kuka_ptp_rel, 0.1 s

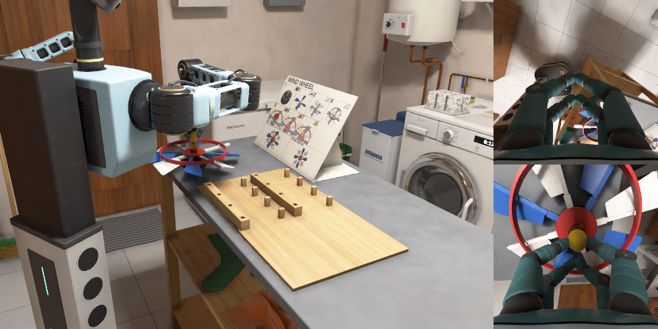R joints 88 8 -85 81 -91 93 104, 461 42 109, -2 3 -100, -85 52 3, 18, tips 18 -14 130, 19 20 131, -19 3 131, -19 -6 130. L joints 145 93 -120 120 -79 113 22, 346 397 216, 0 0 -100, 99 -15 0, 0, tips 19 5 130, 19 -8 131, -19 -6 130, -19 7 131. Torso joints 688. Base. Camera -609 -862 553, 78 50 -37, 54 -84 0

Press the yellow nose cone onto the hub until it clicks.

R: PTP_REL {A1 -0.04, A2 -0.09, A3 -0.19, A4 0.05, A5 -0.19, A6 -0.02, A7 0.13}
R: GRIP(3.5)
